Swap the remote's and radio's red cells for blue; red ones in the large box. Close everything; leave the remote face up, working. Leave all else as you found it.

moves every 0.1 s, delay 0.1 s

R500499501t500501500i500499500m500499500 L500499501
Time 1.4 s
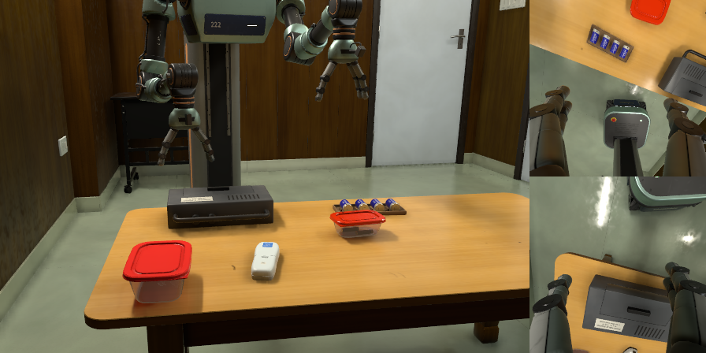C514 R446569592500600500589500545126t500425646i512574647m488574647e409522661 L557523589500600500411500455126t500575645i512426647m488426647e533491660

R508493494500507500500t500509500i500491500m500491500 L506496506494504501500
R519484484500519500500t500512500i500488500m500488500 L516491514486510503500
R529476476500527500500t500511500i500489500m500489500 L525489521479515503500
R535472473500532500500t500508499i500491499m500491499 L529487525475518502500
R536471471500534500500t500506500i500496500m500496500 L528486527473518501500
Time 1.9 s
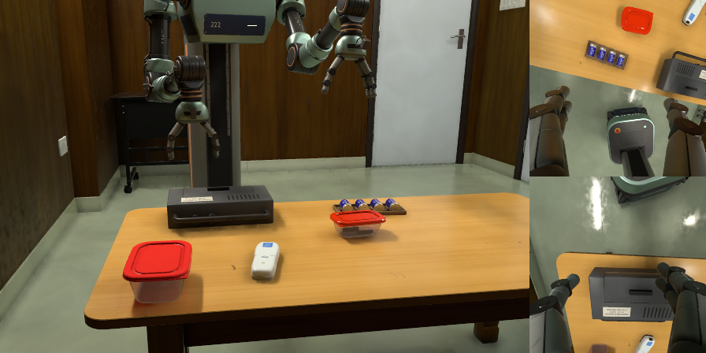C514 R456561584500600500599500513104t500438646i512560647m488560647e421521652 L565519595494597475404488474126t500575645i512426647m488426647e539502672

R537469469499536500500t500502500i500501500m500501500 L526485530471518499500
R537470470499536500500t500506502i500492501m500492501 L522486533471518498500
R536472473500534500500t500500499i500498500m500498500 L516487533472516496500
R535472475500533500500t500505500i500495500m500495500 L512487534473515495500
R534474479500530500500t500498499i500502499m500502499 L509488532474513495500
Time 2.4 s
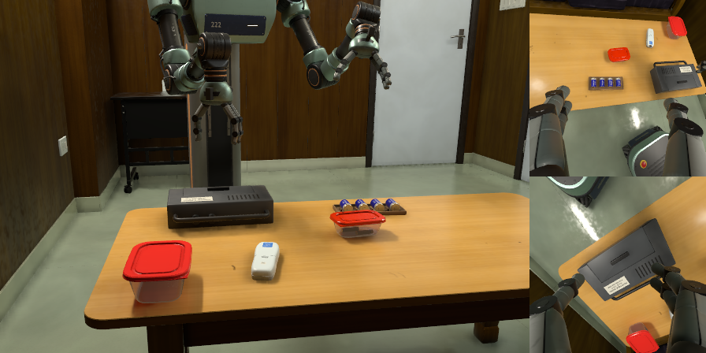C514 R475547569500600500589500454094t500443646i512555647m488555647e441512636 L576512610486575435401490510126t500575645i512426647m488426647e562513710

R532476483499527500500 L508489530476511495500
R533476483499528500500 L506491525480508496500
R537474482499531500500 L503494514488504498500
R542472481500534499500i500501500m500501500
R543471481500536499500
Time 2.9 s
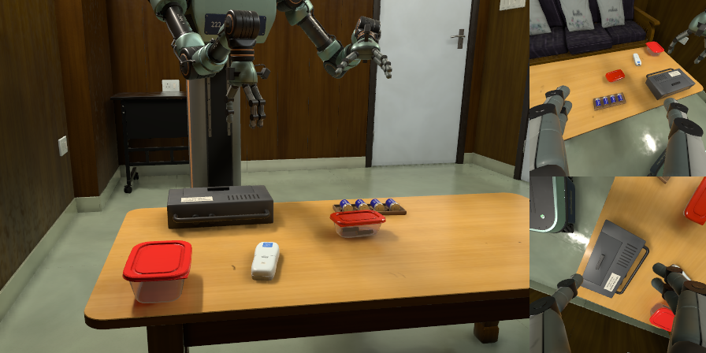C514 R494534559499600500553501415098t500442646i512556646m488556646e455498625 L578508619481556419403500523126t500575645i512426647m488426647e577502740

R543470482499536499500
R542470484499534500500
R536475486499529500500
R522484491500518499500
hold
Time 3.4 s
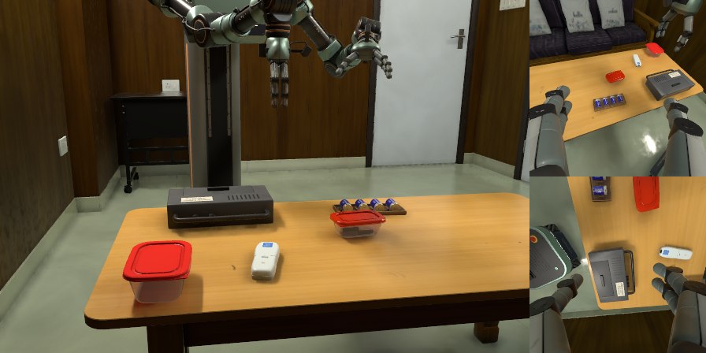C514 R513522551499600500503500400098t500442646i512557647m488557647e467475615 L578508619481556419403500523126t500575645i512426647m488426647e577502741

hold
R498500501499500499500
hold
R499499501
hold
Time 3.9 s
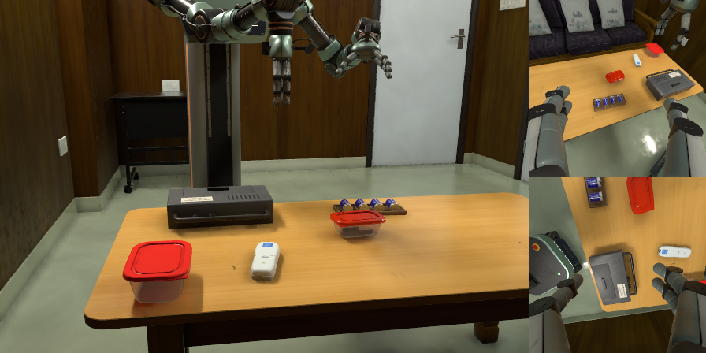C514 R513522551500600500502500400098t500442646i512557647m488557647e466475615 L578508619481556419403500523126t500575645i512426647m488426647e577502741

hold
R497499501 L498498501
R497498501 L498497501
R497498501
R498499501
hold
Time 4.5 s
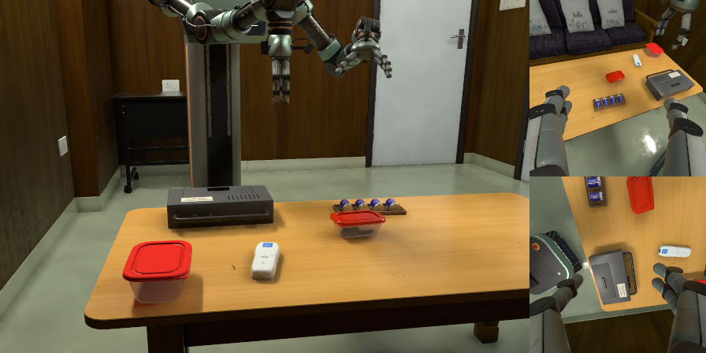C514 R513522551500600500502500400098t500442646i512557647m488557647e466476615 L578508619481556419403500523126t500575645i512426647m488426647e577502741

hold
B504499504
B515496514
B531492527
B545488538
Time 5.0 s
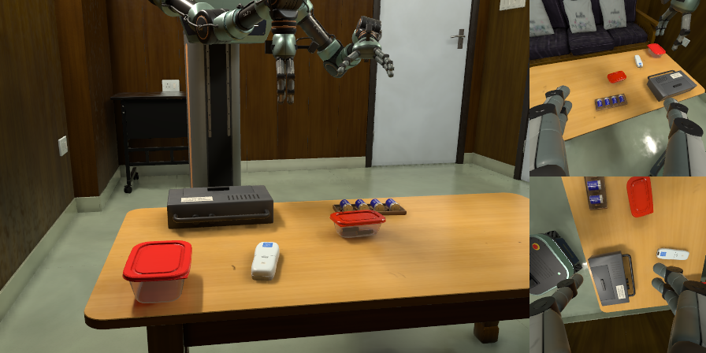C514 R520521549500600499506499400098t500442646i512557647m488557647e471476609 L582507619484555418402500519126t500575645i512426647m488426647e577502739

B553486546
B558485551
B555486548
B548488542
B535491532
